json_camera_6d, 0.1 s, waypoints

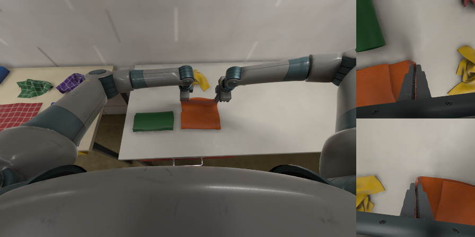R 249 -123 799, 1 23 97, -2 97 -23, 4. L 35 -127 801, 1 24 97, 2 -97 23, 4. Base. Head 0 62. Camera 1547, 0 -47 -88
{"right": {"position": [0.249, -0.123, 0.799], "rotation": [1.000, 0.014, -0.017, -0.017, 0.973, -0.232], "gripper": 0.004}, "left": {"position": [0.035, -0.127, 0.801], "rotation": [-1.000, -0.016, 0.010, 0.018, -0.972, 0.235], "gripper": 0.004}, "base": [0.000, 0.000, 0.000], "head": [-0.001, 1.082]}

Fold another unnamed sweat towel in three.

{"right": {"position": [0.249, -0.092, 0.771], "rotation": [1.000, 0.016, -0.015, -0.018, 0.992, -0.128], "gripper": 0.001}, "left": {"position": [0.035, -0.097, 0.774], "rotation": [-1.000, -0.016, 0.008, 0.018, -0.982, 0.187], "gripper": 0.000}, "base": [0.000, 0.000, 0.000], "head": [-0.004, 1.075]}
